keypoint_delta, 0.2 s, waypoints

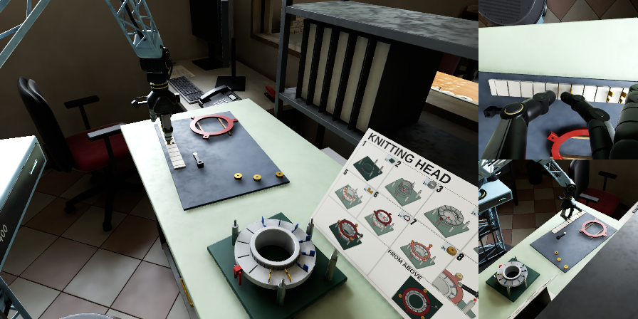R -276 567 991, 0 100 -3, -38 3 93, 8, tips 0 -17 176, 30 124 157, 0 14 178, -30 125 157. Base. Camera 632, 0 57 82, 100 0 0

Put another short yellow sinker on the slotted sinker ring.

R500502499502500498498500506t500500500i500499501m500499500r500500500 B500500501
